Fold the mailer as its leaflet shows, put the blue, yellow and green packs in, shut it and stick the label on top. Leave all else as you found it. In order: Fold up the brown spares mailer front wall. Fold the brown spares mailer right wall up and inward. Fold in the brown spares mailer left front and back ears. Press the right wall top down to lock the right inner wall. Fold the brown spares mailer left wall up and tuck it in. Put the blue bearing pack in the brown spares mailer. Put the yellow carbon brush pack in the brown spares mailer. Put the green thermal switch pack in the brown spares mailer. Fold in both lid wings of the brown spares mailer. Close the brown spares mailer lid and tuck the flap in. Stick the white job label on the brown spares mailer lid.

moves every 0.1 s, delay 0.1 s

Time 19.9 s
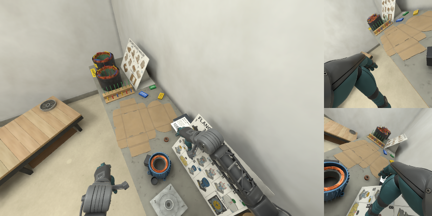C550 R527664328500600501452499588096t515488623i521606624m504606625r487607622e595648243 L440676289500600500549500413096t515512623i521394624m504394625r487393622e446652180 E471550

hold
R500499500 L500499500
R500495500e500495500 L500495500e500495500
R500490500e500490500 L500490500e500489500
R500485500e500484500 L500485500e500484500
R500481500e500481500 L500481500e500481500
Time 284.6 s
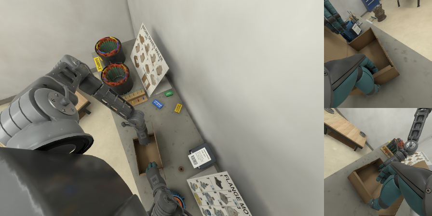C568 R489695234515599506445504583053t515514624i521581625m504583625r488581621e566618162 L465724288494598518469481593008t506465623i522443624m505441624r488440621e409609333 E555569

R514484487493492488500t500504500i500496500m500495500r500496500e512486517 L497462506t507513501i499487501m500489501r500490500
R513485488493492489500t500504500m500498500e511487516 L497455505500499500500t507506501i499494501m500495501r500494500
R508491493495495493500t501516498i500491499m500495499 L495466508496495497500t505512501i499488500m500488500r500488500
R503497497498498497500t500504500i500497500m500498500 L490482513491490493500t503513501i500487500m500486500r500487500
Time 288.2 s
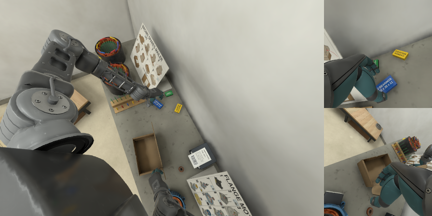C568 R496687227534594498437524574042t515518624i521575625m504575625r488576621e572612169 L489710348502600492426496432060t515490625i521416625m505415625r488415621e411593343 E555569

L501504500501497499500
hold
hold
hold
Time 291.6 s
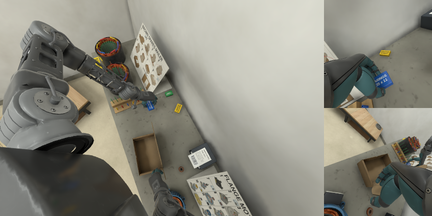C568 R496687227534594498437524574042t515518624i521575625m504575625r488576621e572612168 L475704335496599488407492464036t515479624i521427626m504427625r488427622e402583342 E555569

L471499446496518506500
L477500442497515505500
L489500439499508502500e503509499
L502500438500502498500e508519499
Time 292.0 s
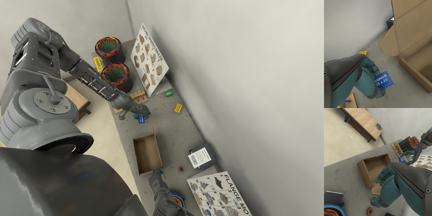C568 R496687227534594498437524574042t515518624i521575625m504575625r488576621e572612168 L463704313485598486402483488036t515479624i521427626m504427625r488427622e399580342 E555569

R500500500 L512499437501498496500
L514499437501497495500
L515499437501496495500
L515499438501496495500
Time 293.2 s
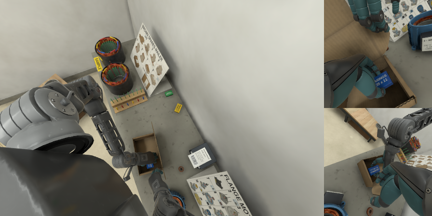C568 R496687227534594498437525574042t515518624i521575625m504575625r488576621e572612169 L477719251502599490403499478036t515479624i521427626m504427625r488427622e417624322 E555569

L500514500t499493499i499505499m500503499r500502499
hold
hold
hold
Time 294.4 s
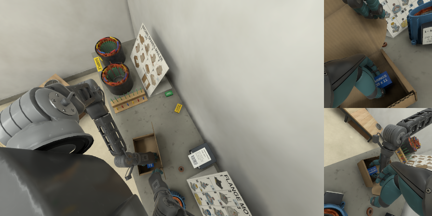C568 R496687227534594498437524574042t515518624i521575625m504575625r488576621e572612169 L477724251502599490403499478036t515479624i521428626m504427625r488428621e418627319 E555569

Lt500501500i500499500m500499500r500499500
Lt500503500i500497500m500497500r500497500
Lt500505500i500495500m500495500r500494500
Lt500505500i500494500m500495500r500494500
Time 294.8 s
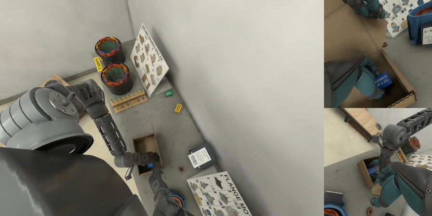C568 R496687227534594498437524574042t515518624i521575625m504575625r488576621e572612169 L477724251502599490403499478041t515481625i521426625m503425625r487426621e418627319 E555569

Li500496500
Lt500501500
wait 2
L500498500
L499486501
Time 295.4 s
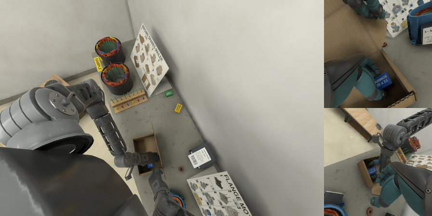C568 R496687227534594498437524574042t515518624i521575625m504575625r488576621e572612169 L477724251502599490403499478049t515485625i521421626m503421625r487421621e418627319 E555569

L498472503
L495458512
L492453523501502501500e485468528
L488465540502504503500e484458533
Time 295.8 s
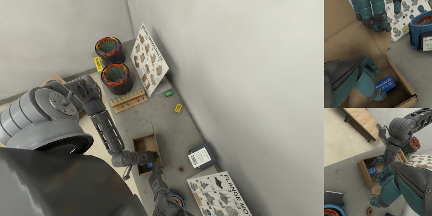C568 R496687227534594498437524574042t515518624i521575625m504575625r488576621e572612169 L476714253502599490403499478049t515485625i521421626m503421625r487421621e415622324 E555569

L486483554502505505500t500504500i500497500m501496500r500496500e483453532
L484495562502505506500e482451527
L484498564502505506500e482452521
L484499564502505505500e483455515
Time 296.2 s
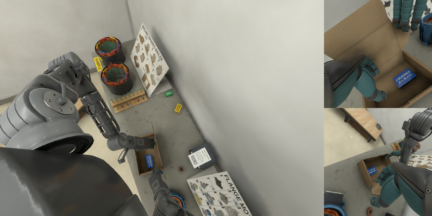C568 R496687227534594498437524574042t515518624i521575625m504575625r488576621e572612168 L471704273495600493402494483054t514488625i521419626m504418625r487418621e408603336 E555569

L484500564502505505500
L485500564502505505500
L490499563502506505500
L506500559502506503500
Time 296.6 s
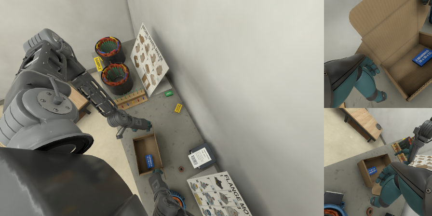C568 R496687227534594498437524574042t515518624i521575625m504575625r488576621e572612168 L465703300488599496401487490056t514489625i521418626m504417625r487417621e401586341 E555569

L526500552502507499500
L545500541501507496500
L555500531500506494500
L560500526500506494500e536512511
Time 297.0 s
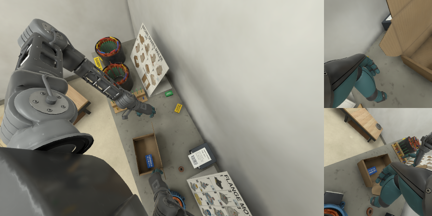C568 R496687227534594498437524574042t515518624i521575625m504575625r488576621e572612169 L473703321487599500401487500056t514489625i521418626m504417625r487417621e403582343 E555569

L560501525500506494500e542510512
L561504525501509494500e548509511
L560509521502512494500e555508509
L559514517505517495500
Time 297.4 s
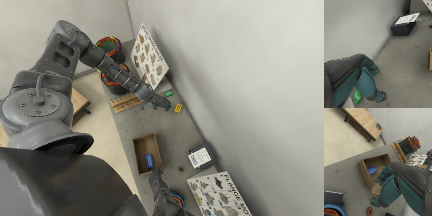C568 R496687227534594498437524574042t515518624i521575625m504575625r488576621e572612169 L498704332496600500401496509056t514489625i521418626m504417625r487417621e420587348 E555569

L557519514507521496500
L547519509506520498500
L534516506505516499500
L518509504503509499500
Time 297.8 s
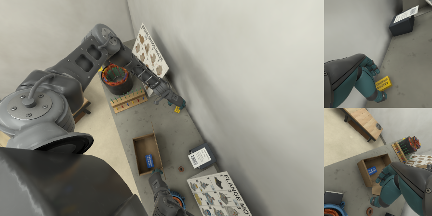C568 R496687227534594498437525574042t515518624i521575625m504575625r488576621e572612169 L521711338503600507406500535056t514489625i521418626m504417625r487417621e447590347 E555569

hold
hold
hold
hold
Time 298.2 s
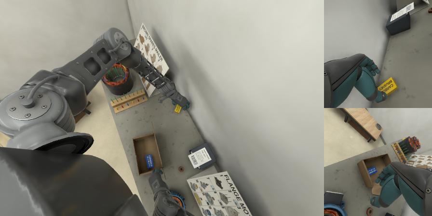C568 R496687227534594498437524574042t515518624i521575625m504575625r488576621e572612169 L526713339505599509410500543056t514489625i521418626m504417625r487417621e454591346 E555569

hold
hold
L499501499
hold
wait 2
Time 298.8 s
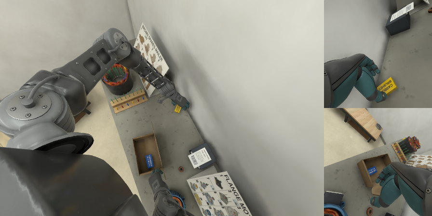C568 R496687227534594498437524574042t515518624i521575625m504575625r488576621e572612169 L526713338504599509409500542056t514489625i521418626m504417625r487417621e453591346 E555569

L499507501
L499515501
L498522500
L499524500
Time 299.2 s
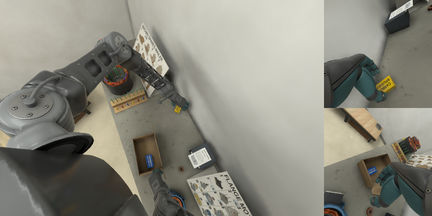C568 R496687227534594498437524574042t515518624i521575625m504575625r488576621e572612169 L525717339504599509409500543056t514489625i521418626m504417625r487417621e454594345 E555569

L499522501
L500516500
L501509500
hold
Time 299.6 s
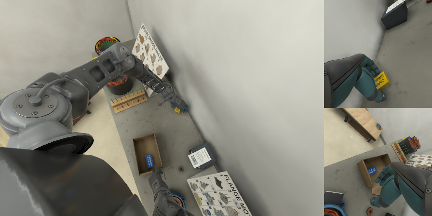C568 R496687227534594498437524574042t515518624i521575625m504575625r488576621e572612169 L525725339504599509410500543056t514489625i521418626m504417625r487417621e456601341 E555569

hold
Lt501493500i500506500m500506500r500506500
Lt501487500i500512500m500512500r500512500
Lm500512500r500512500
Lt500493500
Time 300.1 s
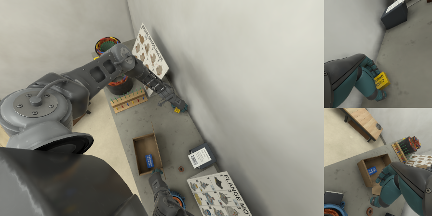C568 R496687227534594498437524574042t515518624i521575625m504575625r488576621e572612169 L526725339505599509410501543045t515483625i521423626m504423625r487423621e456602340 E555569

Lt500496499i500503499m499500500r500505500
Lt500492498i500504499m500500499
hold
Lt500492499i500505500m500502500
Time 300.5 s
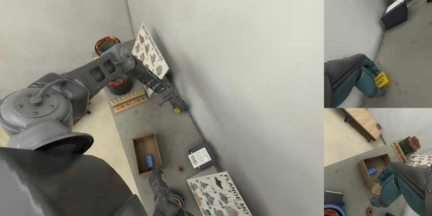C568 R496687227534594498437524574042t515518624i521575625m504575625r488576621e572612169 L526725339505599509409500543033t516477624i521429625m504429625r487431622e456602340 E555569

Li500505499
hold
Li500506499
L499498500
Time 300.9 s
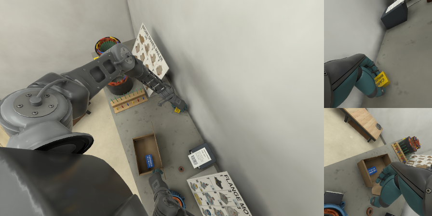C568 R496687227534594498437524574042t515518624i521575625m504575625r488576621e572612169 L525725339505599509409500543032t516476624i521429625m504429625r487431622e456602340 E555569

L499487500
L497473500500499500500
L487461499500494500500t499495499i500503500
L471457495500487500500
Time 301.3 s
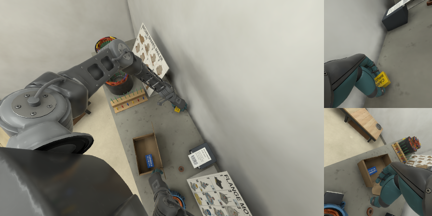C568 R496687227534594498437524574042t515518624i521575625m504575625r488576621e572612169 L525720339505599510409500542032t516477625i521429625m504429625r487431622e454598343 E555569

L455465488500480501500i500504499
L445475485500478502500t500493499
L441486481499480503500e429498490
L441491479499485504500t500492498i500504499e446492490
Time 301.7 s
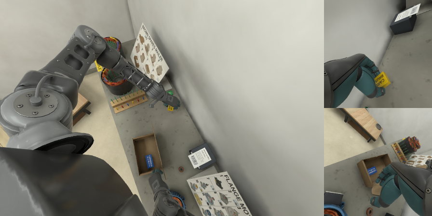C568 R496687227534594498437524574042t515518624i521575625m504575625r488576621e572612168 L509706335501599511402499519033t515477625i521430625m504429625r487431622e427591347 E555569

L442496476499489506500e460489491
L441499474499491507500e468487492
L442501472499492507500
L444501470499493507500
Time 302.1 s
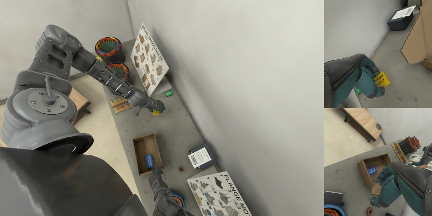C568 R496687227534594498437524574042t515518624i521575625m504575625r488576621e572612169 L484703326491599509400491501032t515477624i521429625m504429625r487431622e408587344 E555569

L454501461499493505500
L468501451500492502500
L489500441501492498500t500494499
L506500437502494495500t500493499
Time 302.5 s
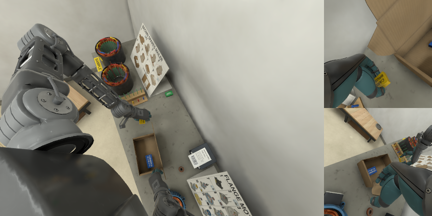C568 R496687227534594498437524574042t515518624i521575625m504575625r488576621e572612168 L464704311484598507402485490032t515477624i521429625m504429625r487431622e400585341 E555569

L515500436502495493500m500502499r500502499e516543490
L516501436502495493500e519548485
L515509440502495493500e520552478
L513520447502495494500
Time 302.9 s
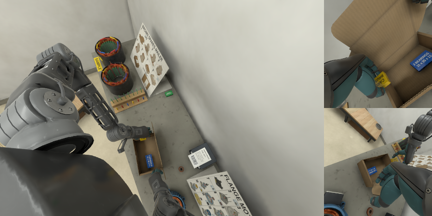C568 R496687227534594498437524574042t515518624i521575625m504575625r488576621e572612169 L468704285492599509402494481032t515477624i521430625m504430625r487431621e405601336 E555569

L510535467501497496500
L506544487t500495499i500503500m500501500r501501500
L502540500t500494499
L501528501500500500500t500493499e509512492
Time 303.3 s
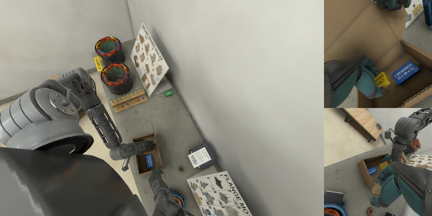C568 R496687227534594498437525574042t515518624i521575625m504575625r488576621e572612169 L473717270497599511403500477032t516477624i521430625m504430625r487431621e412619326 E555569

L500515500t500492499i500504499
Lt499493499
Lt499495499i500503499
hold
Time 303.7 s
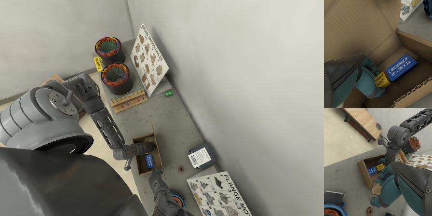C568 R496687227534594498437524574042t515518624i521575625m504575625r488576621e572612169 L473724270497599511403500477032t515477625i521429625m504430625r488431622e414622323 E555569

Lt500495499
hold
hold
L501499501
hold
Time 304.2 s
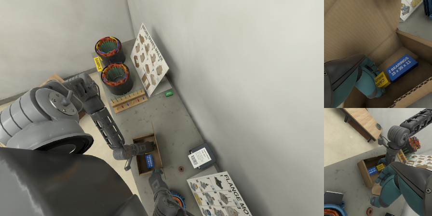C568 R496687227534594498437524574042t515518624i521575625m504575625r488576621e572612169 L473724270497599510403500477033t515477625i521430625m504430625r488431622e414622323 E555569

hold
hold
Lt500496499i500502500m500501500r500501500
Lt500499500i500501500m500501500
Lt500501500i500499500m500499500r500499500
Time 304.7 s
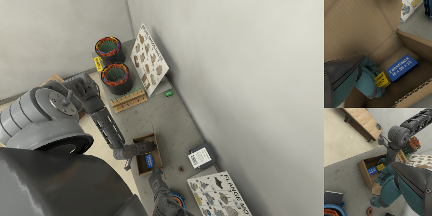C568 R496687227534594498437524574042t515518624i521575625m504575625r488576621e572612169 L473724270497599511403500477033t515477624i521429625m504430625r488431622e414622323 E555569

Lt500503500i500497500m500497500r500497500
Lt500505500i500495500m500494500r500494500
Lt500505500i500495500r500493500
Lt500503500i500497500
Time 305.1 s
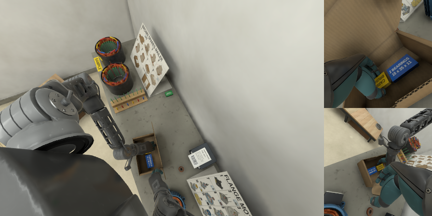C568 R496687227534594498437524574042t515518624i521575625m504575625r488576621e572612169 L473724270497599511403500477041t515481625i521425625m504425625r488426622e414622323 E555569

hold
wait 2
L500498500
L499487500
L497472503
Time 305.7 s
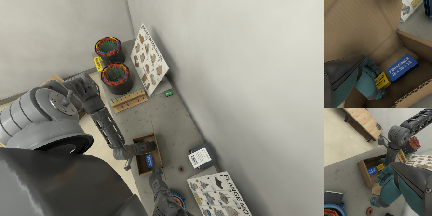C568 R496687227534594498437524574042t515518624i521575625m504575625r488576621e572612169 L473724270497599510403500477045t515483625i521423625m504424625r488423622e414622323 E555569

L494458510500501501500
L492453521499502502500e484462526
L489464538498504504500e483452529
L486481553497505505500t500505500i500495500m500495500r500495500e482446527
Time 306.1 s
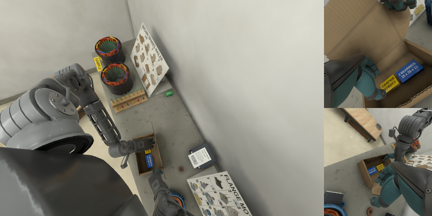C568 R496687227534594498437524574042t515518624i521575625m504575625r488576621e572612169 L471709274496599510402499478045t515483625i521423625m504424625r488423622e409612330 E555569

L484493562497506506500t500514500i500486500m500486500r500486500
L484497563497507506500
L487499563497507506500
L493500563498505505500
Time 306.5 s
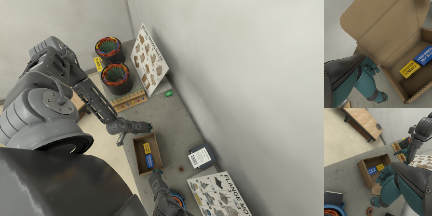C568 R496687227534594498437524574042t515518624i521575625m504575625r488576621e572612168 L465704297489599507401490487067t515494625i521412626m504412625r488411622e402591339 E555569

L509500560501500502500
L525501555503496499500
L538502549505494496500
L544503546507492495500
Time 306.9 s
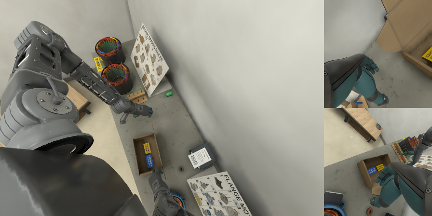C568 R496687227534594498437524574042t515518624i521575625m504575625r488576621e572612168 L468704322486599507402486488072t515497625i521410625m504410625r488409622e400582341 E555569

L546503543507491494500e522517505
L546504543507491494500
L545507544506492495500
L544511544504493497500
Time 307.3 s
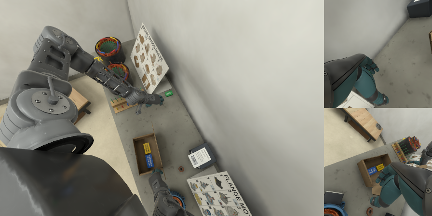C568 R496687227534594498437524574042t515518624i521575625m504575625r488576621e572612169 L486705341492599515403496476073t515497625i521410625m504410625r488409622e408589343 E555569

L544516544502495498500
L541518542501496499500
L534517535501497500500e537516500
L525513526501498500500e531511500
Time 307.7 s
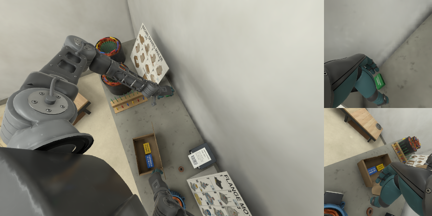C568 R496687227534594498437524574042t515518624i521575625m504575625r488576621e572612169 L504711359494598517405500468073t515497625i521410625m504410625r488409622e422598343 E555569

L514507515
L504503505500499500500
hold
hold
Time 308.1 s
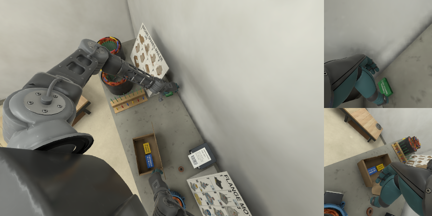C568 R496687227534594498437524574042t515518624i521575625m504575625r488576621e572612169 L511714366493598518406500466073t515497625i521410625m504410625r488409622e431601343 E555569

L499512503500499500500
L498524507500498500500
L498529507
L499524506
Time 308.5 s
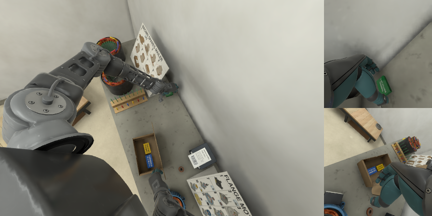C568 R496687227534594498437524574042t515518624i521575625m504575625r488576621e572612169 L511719367493598517407500464073t515497625i521410625m504410625r488409622e433604342 E555569

L499514504
hold
Lt500494500i500505500m500506500r500506500
Lt500488500i500512500m500512500r500512500
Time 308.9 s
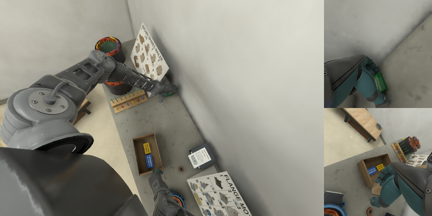C568 R496687227534594498437524574042t515518624i521575625m504575625r488576621e572612169 L511725369493598517407500464072t515497625i521410625m504410625r488409622e435609339 E555569

Lm500512500r500512500
Lt500490500i500511500m500505500r500505500
Lt500502500i500505500r500504500
Li500501500
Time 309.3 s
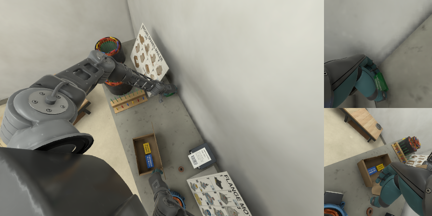C568 R496687227534594498437524574042t515518624i521575625m504575625r488576621e572612169 L511725369494598517407500464052t515487625i521420626m504420625r488421622e435609338 E555569

Lt500497500i500502500m500502500r500504500
Lt500491499i500505499m500503499r500501500
Lr500502500
Lt500492499i500506499m500505499r500503500
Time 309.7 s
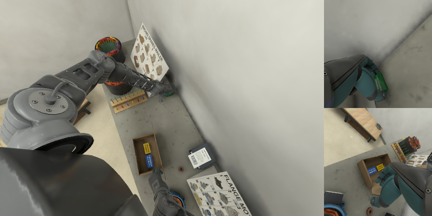C568 R496687227534594498437524574042t515518624i521575625m504575625r488576621e572612169 L511725369494598517407500464051t515487625i521420625m504420625r488424622e435609338 E555569

Li500506500
hold
Lt500492500r500501500
L498499499
L498488495
L498475490
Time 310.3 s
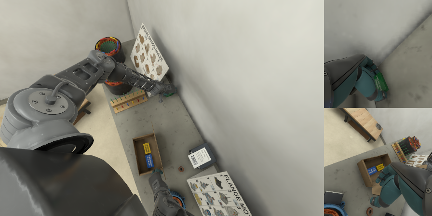C568 R496687227534594498437524574042t515518624i521575625m504575625r488576621e572612169 L510725369493598517407500464051t515487625i521421625m504421625r488426622e435609339 E555569

L490464478500501500500
L479463465500503500500e464471511
L467469455500504501500e461473506
L462476451500505501500e462477501
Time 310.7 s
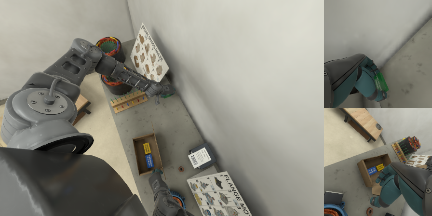C568 R496687227534594498437524574042t515518624i521575625m504575625r488576621e572612169 L505711358494598518406500466051t515487625i521422625m504422625r488426622e425600343 E555569

L458484450499506502500e466479499
L455489451498507504500
L453494454497508506500
L451497455497509507500
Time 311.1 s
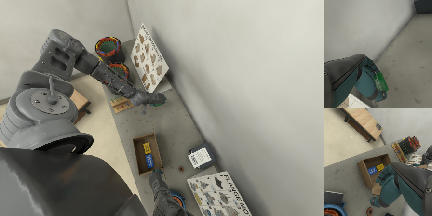C568 R496687227534594498437524574042t515518624i521575625m504575625r488576621e572612169 L487704338491598518403496474051t515487625i521422625m504422625r488426622e410591343 E555569

L451499455497509508500
L453499453497509508500
L465499447497506505500
L478499440498503502500
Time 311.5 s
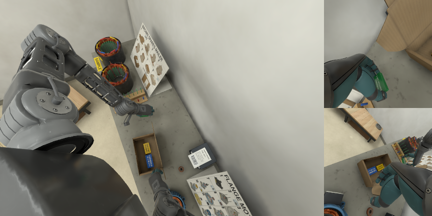C568 R496687227534594498437524574042t515518624i521575625m504575625r488576621e572612169 L467704319483597516402485487051t515487625i521422625m504422625r488426622e402585342 E555569

L496499436500500499500e509525495
L509500435501498497500
L516500435502496495500
L516500434502496495500
